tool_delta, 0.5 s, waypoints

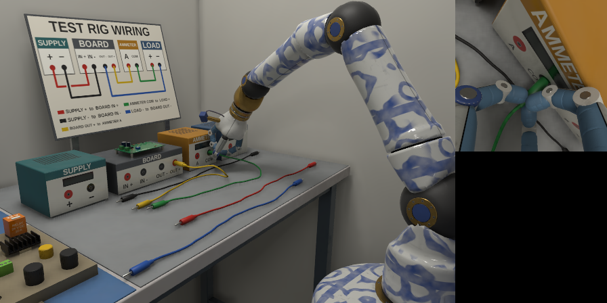R -33 280 1081, -42 83 37, 28 -27 92, 2, tips 0 -13 135, 3 1 128, -11 4 133. Base. Camera 323, 0 25 97, 100 0 0

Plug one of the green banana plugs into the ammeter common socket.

R496498499500500500498t500504498i500501500m504500499 B500500500
